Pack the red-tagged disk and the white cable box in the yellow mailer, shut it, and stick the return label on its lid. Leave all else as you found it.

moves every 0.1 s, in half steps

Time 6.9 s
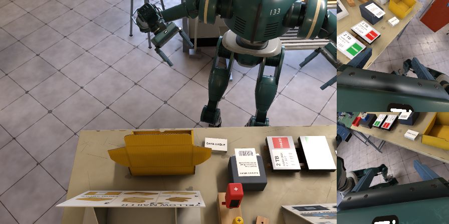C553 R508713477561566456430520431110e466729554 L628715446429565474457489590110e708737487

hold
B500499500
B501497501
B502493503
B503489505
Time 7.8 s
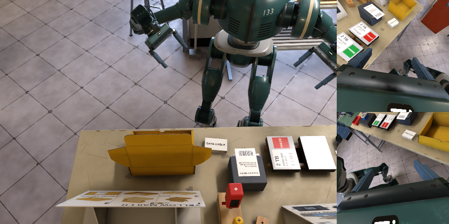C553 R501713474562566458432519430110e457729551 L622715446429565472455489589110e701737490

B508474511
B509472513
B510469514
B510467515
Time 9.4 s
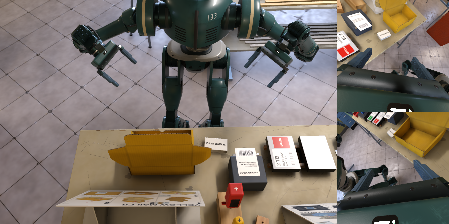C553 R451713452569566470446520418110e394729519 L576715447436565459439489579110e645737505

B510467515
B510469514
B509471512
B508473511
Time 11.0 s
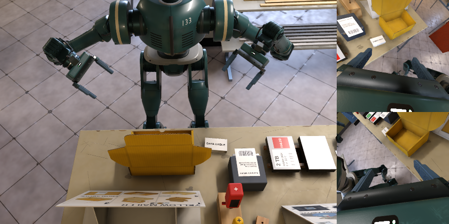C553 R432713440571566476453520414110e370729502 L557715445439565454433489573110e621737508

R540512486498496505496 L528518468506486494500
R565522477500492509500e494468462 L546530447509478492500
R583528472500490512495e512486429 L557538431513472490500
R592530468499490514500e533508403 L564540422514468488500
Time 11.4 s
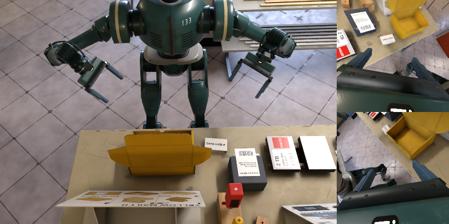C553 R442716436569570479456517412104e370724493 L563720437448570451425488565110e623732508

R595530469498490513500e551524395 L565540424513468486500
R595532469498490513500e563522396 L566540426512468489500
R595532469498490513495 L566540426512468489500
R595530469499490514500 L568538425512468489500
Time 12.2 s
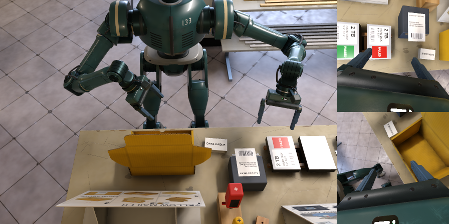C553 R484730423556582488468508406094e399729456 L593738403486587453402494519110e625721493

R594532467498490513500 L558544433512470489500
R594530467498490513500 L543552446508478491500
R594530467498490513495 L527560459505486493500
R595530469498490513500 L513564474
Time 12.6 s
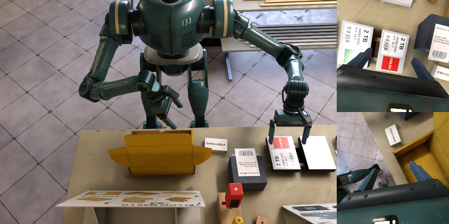C553 R504737416548587492475505403089e418727445 L602748391499591458400500502110e620725483

R593530470498490513500 L504562486
R592530468498490513500 L500540496
R592530468498490513495 L499514498
R592532468498490513500e605478491
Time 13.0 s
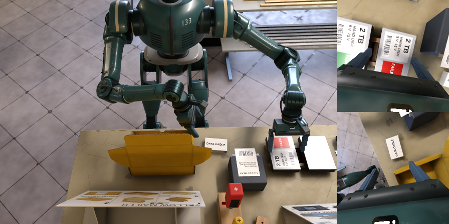C553 R521742410541591494481502402085e438722440 L603757389500591458400500501110e619728483

R586534470497490511500e603480499
R571546476498492508500
R551556485498496505500
R530566492499498503500
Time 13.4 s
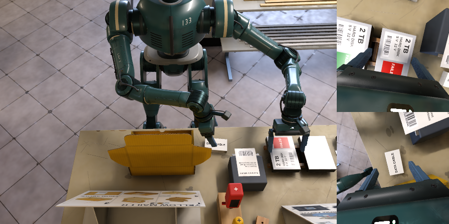C553 R538753404534594496487500401084e456719441 L603757389500591458400500501110e619728483

R517564497
R506542499
R502516499
hold
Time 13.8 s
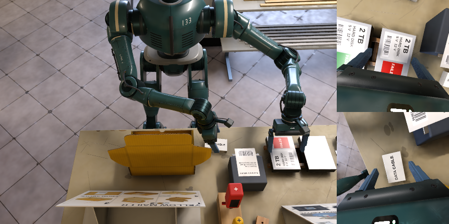C553 R541762404534594496488500401084e458723442 L603757389500591458400500502110e619728483

hold
R500506500 L495506498
R500512500 L489512497
R499522498 L489522497
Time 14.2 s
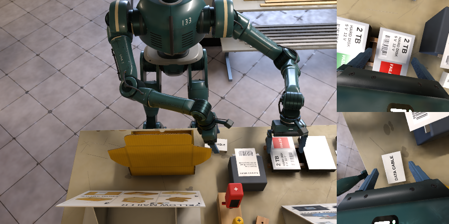C553 R541763404534594496488500401084e458723443 L601759389499591458400500502110e618729483

R499528498 L496528498
R499530498 L500530500
R499526498 L500528500
R499518498 L498518501
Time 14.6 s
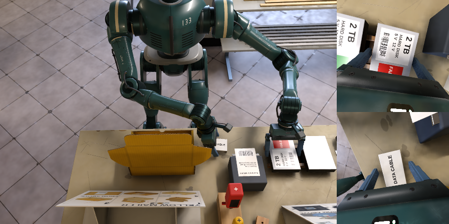C553 R540769403534594496488500401084e458726444 L601765388500591458400500501110e617731484

hold
hold
R500498500500500500460 L500498500500500500477
R500498500500500500460
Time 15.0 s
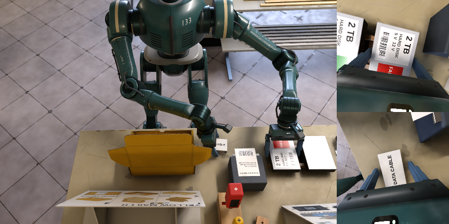C553 R540770403534594496488500401081e458726444 L601765388500591458400500501107e617731484

R500500500500500500460
R500500500 L500500500
hold
hold
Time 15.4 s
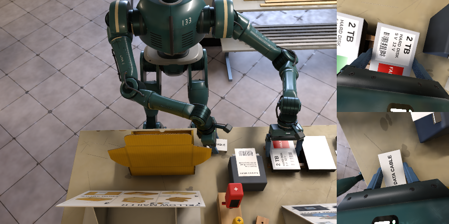C553 R540770403534594496488500401053e458726444 L601765388500591458400500501102e617731484

hold
hold
R500482500 L500482500
R500460500 L500460500e500494491
R498434501500502500500 L498430501
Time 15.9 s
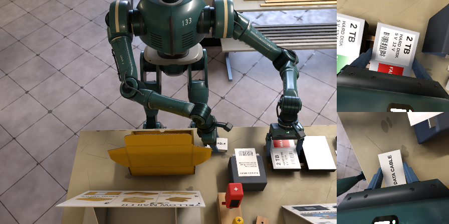C553 R541766403534594496488500401053e458724443 L601762388500591458400500501102e617730483

R494418501500504500500 L493410508500504500500
R482408501500510500500 L485404522500514500500
R466408501500516500500e474472487 L474408540498526501500
R439424502500520500500 L461418549498532501500
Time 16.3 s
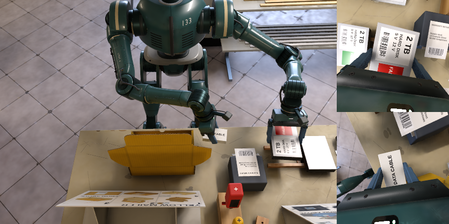C553 R537747403534594493481500402053e454717440 L598744393495591458401500512102e620724483

R417444503500520500500 L452428550500536500500
R404464501502518499500 L437446538501536502500
R397478501503516501500 L423460527501536502500
R395488502503514501500 L409476517500538500500
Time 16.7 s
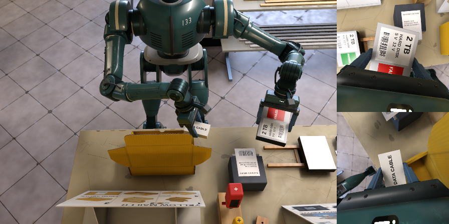C553 R517738403532594488467500405053e437718439 L586732402484591461407500537102e621721482

R394492503500514500500 L398488510500538500500
R393492501500514500500e417516520 L394498503501536502500
R393494501503512501500 L392502499501536502500
R395494502503512501500 L391506498498536501500
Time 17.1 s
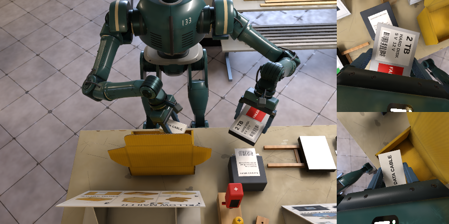C553 R495736404531594485458500409053e419720442 L564731403475591467421500561102e614724472

R395494502501514502500 L392506497498534501500e458504450
R395492502500514500500 L392506497498534501500e456500451
R394492503500514500500 L394506496501534502500
R393492501500514500500 L392506497501534502500
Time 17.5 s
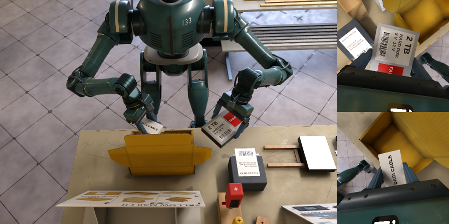C553 R472735404530594482449500414053e402721450 L541734402467591474439500579102e603725461

R393492501500512500500 L393506498500534500500
R395492502500512500500 L394504500498534501500
R395492502501514502500 L393504498498534501500
R394492503501514502500 L395506497498534501500
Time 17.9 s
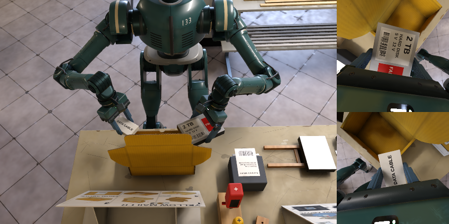C553 R453733404528594480442500419053e388719460 L521735401462591482458500591102e589725451

R400492502500512500500 L395506497500534500500
R436494501500508500500 L396506499500534500500
L398506498499534503500
L403510495499532503500e416494478
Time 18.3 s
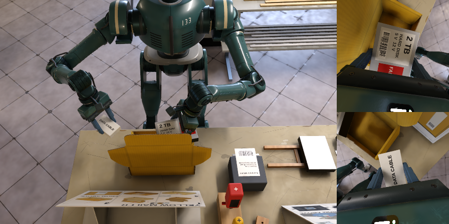C553 R436732404526594478436500423053e381717467 L496738400459591494485500599102e572723443

L413518489500528500500
R500500500 L442534478500520500500
L476544470
L499532478
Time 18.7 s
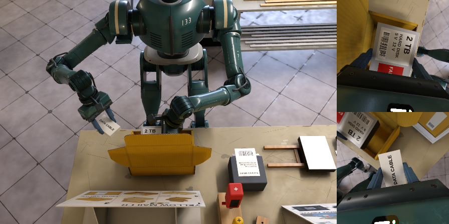C553 R436732404526594478436500423053e381717467 L483743397458591501500499600102e560723441

L502510492498500501500
hold
hold
hold
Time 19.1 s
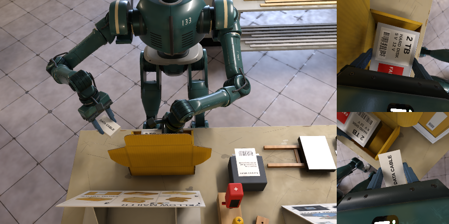C553 R436732404526594478436500423053e381717467 L483746395458591500501500600102e559723441

hold
L503510498
L506526494
L508552493
L505566497
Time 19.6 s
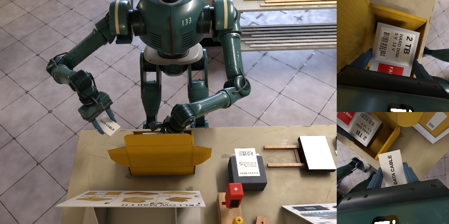C553 R436732404526594478436500423053e381717467 L483752394458591500500500600102e560726442

L503572501
L501562502
L501548502
L501534502
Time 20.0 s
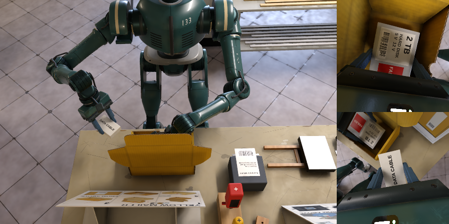C553 R436732404526594478436500423053e381717467 L484766394458591500500500600102e561732445

L500516500
hold
hold
L501508502502500499510
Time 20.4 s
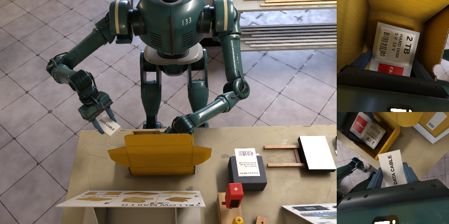C553 R436732404526594478436500423053e381717467 L483768394457590500500501600102e561732445

hold
hold
hold
R504500500 L501502502
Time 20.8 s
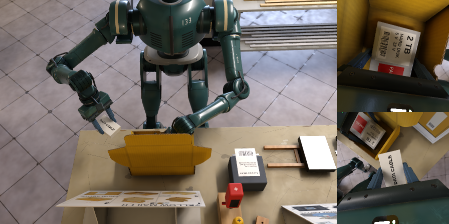C553 R436732404526594478436500423053e381717467 L484768394457591500500500600110e561732445

R522502499 L501486502
R545506498 L501466502
R573510495 L500440500e497482490
R595514492 L503426501500498500493
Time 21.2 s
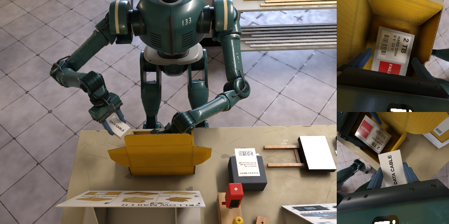C553 R448734403526594478436500423053e385719462 L484759394458591500500500600110e561730444

R603516492 L516418505500492500500
R606516493e568518450 L535422510500486500484
R604516494 L558430513501478502500
R604516494 L573440516499474503482
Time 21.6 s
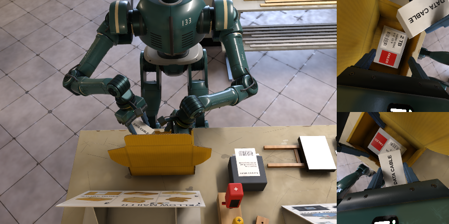C553 R467737402526594478436500423053e400722452 L491745396458590496490500600090e567726443

R600518489 L582444518499472503500
R588526485 L583446520501470502482
R557540475 L582446518501470502500
R524548470 L582446518501470502482
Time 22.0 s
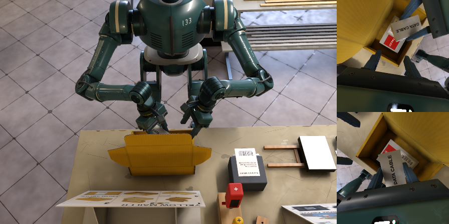C553 R486744398526594478436500423053e413724446 L511732401458590485467500594059e583724447

R506534478 L583446520501470502500
L583444520500470500481e570468527
L584444519500470500500e569458528
R498500501 L578448516501472502500e569452532
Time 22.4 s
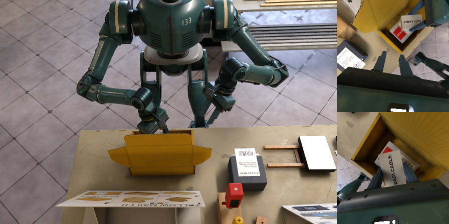C553 R486747396526594478436500423053e414725446 L528720405462589476446500584036e597718452

L547468510501484502500e545466523
L516488505
hold
L500502500500500500500
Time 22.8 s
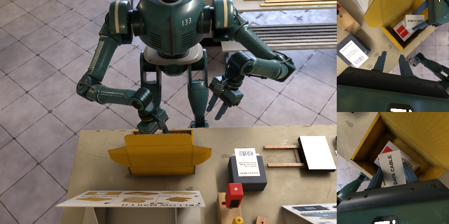C553 R486747396526594478436500423053e414725446 L532718406463589474443500582036e603713455

L500500500
R500502500
R502510495
R501522490
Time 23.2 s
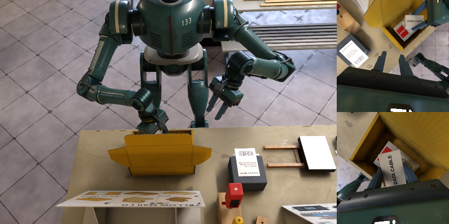C553 R486748395526594478436500423053e414725446 L532718406463589474443500582036e603713455

R503538489
R502552492
R501550497
R500540500
